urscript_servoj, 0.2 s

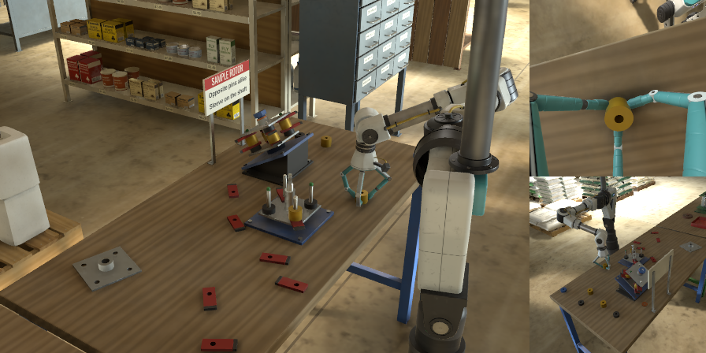R joints 84 109 -108 121 78 -66 -17, 275 -601 -17, 0 0 -100, 86 51 0, 33, tips 0 -22 166, 20 12 167, -20 12 167. Torso joints 333. Base. Camera 44 1062 988, 28 -83 -48, -95 -31 -1
servoj([1.4673, 1.9084, -1.8803, 2.1099, 1.3653, -1.1541, -0.2953])
rq_move(207)
set_thumb([0.000, -0.022, 0.166])
set_index([0.020, 0.012, 0.167])
set_middle([-0.020, 0.012, 0.167])
set_torso([0.333])
set_base([0.000, 0.000, 0.0000])

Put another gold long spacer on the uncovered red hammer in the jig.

servoj([1.4882, 1.9275, -1.7959, 2.1440, 1.4075, -1.2470, -0.2946])
rq_move(229)
set_thumb([0.000, -0.010, 0.160])
set_index([0.006, 0.004, 0.160])
set_middle([-0.006, 0.004, 0.160])
set_torso([0.328])
